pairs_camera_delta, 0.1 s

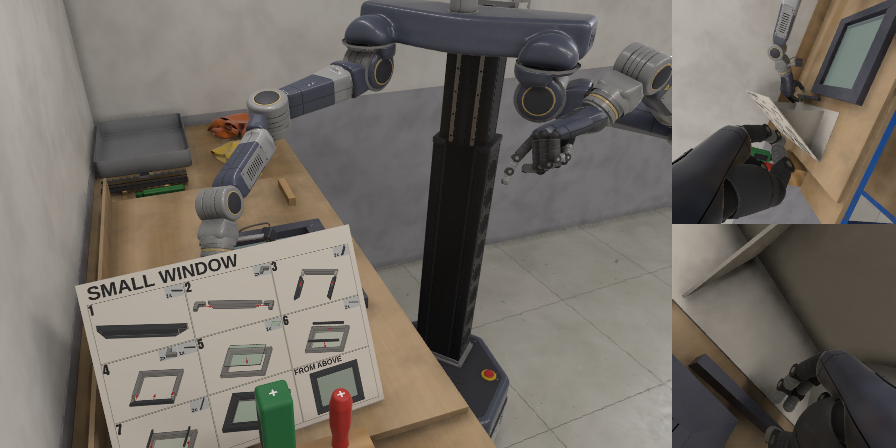R -220 200 999, -31 88 37, 39 47 -79, 22, tips 15 29 124, 24 65 126, 6 66 125, -10 40 66, -21 39 60. L 351 -65 915, -14 98 12, 99 14 2, 0, tips 33 -78 95, 29 -110 121, 6 -40 64, -10 -38 58, -22 -37 54. Base. Camera 749, -1 -86 -51

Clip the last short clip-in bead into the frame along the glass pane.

R: position x=+0 y=+20 z=+12 rotation rx=-0.1 ry=+0.0 rz=+0.0 grip=-1 thumb thumb_x=+0 thumb_y=+0 thumb_z=+0 index index_x=-1 index_y=+0 index_z=-1 middle middle_x=+0 middle_y=+0 middle_z=-1 ring ring_x=+0 ring_y=+0 ring_z=+0 little little_x=+0 little_y=+0 little_z=+0 | L: position x=+0 y=+0 z=+0 thumb thumb_x=+0 thumb_y=+0 thumb_z=+0 index index_x=+0 index_y=-1 index_z=+0 middle middle_x=+0 middle_y=+0 middle_z=+1 ring ring_x=+0 ring_y=+0 ring_z=+0 little little_x=+0 little_y=+0 little_z=+0 | base forward=+0 left=+0 turn_left=+0.0
